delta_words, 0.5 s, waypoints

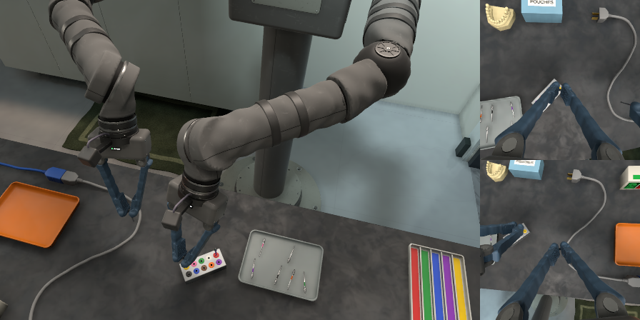R -212 613 361, -2 91 -42, -100 0 6, 3. L -101 656 281, -22 91 -36, -84 0 53, 3. Camera 722, 1 79 62, 100 -1 0

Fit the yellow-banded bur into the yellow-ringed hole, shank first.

R right 0 close 3 L down 5 away 1 close 3
